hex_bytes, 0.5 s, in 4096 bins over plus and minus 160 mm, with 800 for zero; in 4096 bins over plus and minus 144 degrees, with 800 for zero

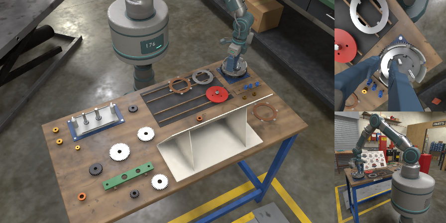R 316 1018 1145, -4 100 -3, 55 5 84, 26. Base. Camera 1084, -1 77 64, 100 1 0

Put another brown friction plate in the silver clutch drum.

89D7235698107E0802AC6800800800
